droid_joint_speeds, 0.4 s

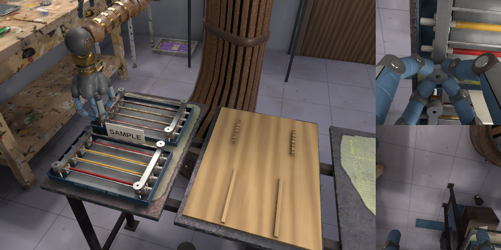R joints 84 65 -101 133 64 -100 -41, 462 -353 236, 0 0 -100, 0 100 0, 195, tips 0 -110 179, 109 0 179, 0 109 179, -109 0 179. L joints -40 54 79 67 -53 -85 -31, 776 175 67, -1 0 -100, -99 11 1, 19, tips 0 19 178, 20 -2 178, -1 -20 178, -19 1 178. Torso joints 489. Camera 1049 1027 730, -48 -59 -65, -77 63 -1

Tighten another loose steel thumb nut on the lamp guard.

[0.00, 0.00, 0.00, 0.00, 0.00, 0.00, 0.00, 0.00, 0.000, 0.000, 0.000, 0.000, 0.000, 0.000, 0.000, 0.000, 0.000, 0.000, 0.000, 0.000, 0.03, -0.10, -0.18, 0.00, 0.15, -0.09, -0.84, 0.98, 0.000, 0.000, -0.002, 0.000, 0.003, -0.002, 0.003, -0.002, 0.000, 0.000, 0.000, 0.000, 0.000]
